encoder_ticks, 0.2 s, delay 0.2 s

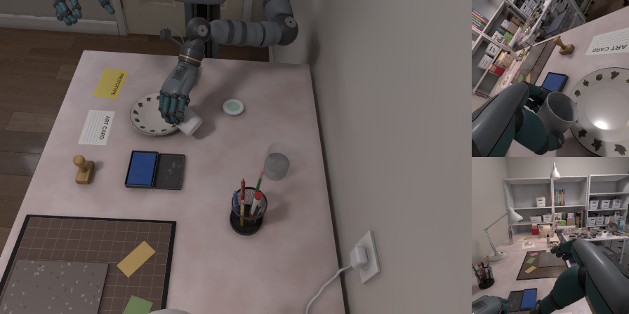R joints 27 73 8 136 -119 64 -100, 444 -209 317, 55 55 -63, 84 -36 41, 96, tips 15 -12 123, 21 106 124, 4 106 125, -13 107 122, -28 104 102. L joints 69 20 -71 98 36 -74 37, 523 -26 78, 20 8 -98, -84 53 -13, 52, tips 15 -13 124, 20 -80 125, 4 -80 125, -13 -80 122, -27 -77 109. Torso joints 654. Camera 1181 99 821, -57 4 -82, -2 100 6
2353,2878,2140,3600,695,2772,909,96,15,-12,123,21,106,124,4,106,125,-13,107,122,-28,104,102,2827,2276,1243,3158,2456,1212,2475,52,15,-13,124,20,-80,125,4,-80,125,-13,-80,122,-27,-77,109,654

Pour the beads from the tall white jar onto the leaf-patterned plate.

2355,2879,2138,3600,695,2772,910,96,15,-12,123,21,106,124,4,106,125,-13,107,122,-28,104,102,2837,2209,1147,3165,2307,1124,2499,37,15,-34,120,21,-68,124,4,-74,124,-12,-77,122,-27,-77,109,654
